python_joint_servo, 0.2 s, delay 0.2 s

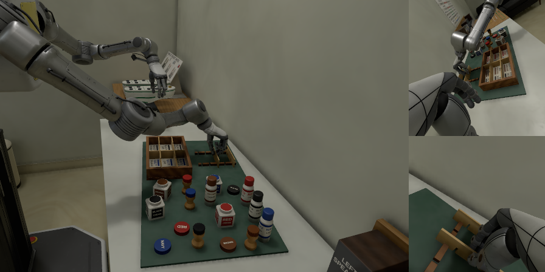R joints 49 14 -61 59 14 -61 73, 764 -59 46, 0 0 -100, 99 -16 0, 1, tips 17 41 135, 26 58 135, 7 58 136, -11 43 71. L joints 24 56 -20 111 84 -75 -34, 573 310 211, 0 0 -100, -34 94 0, 60, tips 12 -13 134, 26 -89 136, 7 -89 135, -11 -44 71. Torso joints 818. Base. Camera 310 -1050 636, 33 84 -43, 94 -34 7
right.servo_j([0.851, 0.240, -1.068, 1.030, 0.251, -1.064, 1.269])
right.gripper.move(0.001)
right.move_thumb(0.017, 0.041, 0.135)
right.move_index(0.026, 0.058, 0.135)
right.move_middle(0.007, 0.058, 0.136)
right.move_ring(-0.011, 0.043, 0.071)
left.servo_j([0.422, 0.978, -0.343, 1.931, 1.464, -1.305, -0.585])
left.gripper.move(0.060)
left.move_thumb(0.012, -0.013, 0.134)
left.move_index(0.026, -0.089, 0.136)
left.move_middle(0.007, -0.089, 0.135)
left.move_ring(-0.011, -0.044, 0.071)
torso.move(0.818)
base.move(0.000, 0.000, 0.000)

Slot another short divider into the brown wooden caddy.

right.servo_j([0.851, 0.250, -1.060, 1.061, 0.254, -1.087, 1.265])
right.gripper.move(0.000)
right.move_thumb(0.018, 0.053, 0.130)
right.move_index(0.025, 0.053, 0.133)
right.move_middle(0.007, 0.051, 0.132)
right.move_ring(-0.011, 0.043, 0.065)
left.servo_j([0.421, 0.978, -0.343, 1.931, 1.464, -1.305, -0.584])
left.move_thumb(0.013, -0.013, 0.134)
left.move_index(0.026, -0.089, 0.135)
left.move_ring(-0.011, -0.044, 0.072)
